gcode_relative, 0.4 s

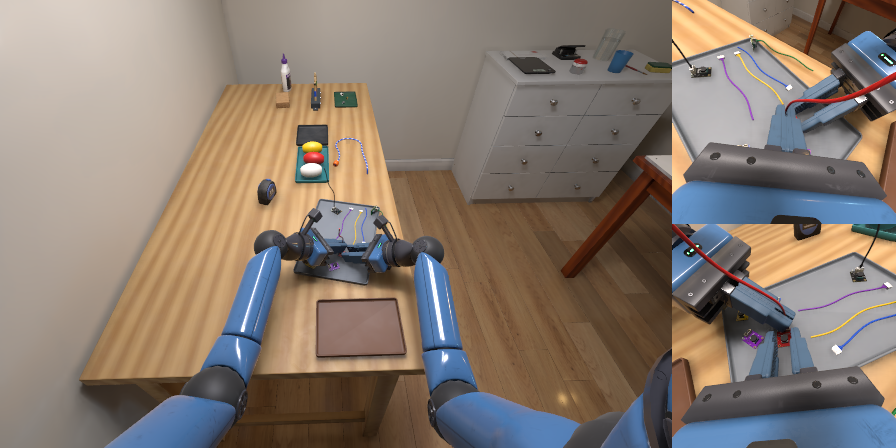R 648 -153 24, 54 67 -51, 78 -62 0, 21. L 668 -130 35, 32 -78 -53, -93 -36 -3, 1. Camera 106 -14 708, 69 -13 -71, -18 -98 0

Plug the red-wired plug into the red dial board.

T1 G91 G1 X0.0 Y0.1 Z0.0 A0.0 B0.0 C0.0 S0.0
T2 G91 G1 X-1.4 Y1.4 Z10.9 A0.0 B-0.2 C0.0 S16.3
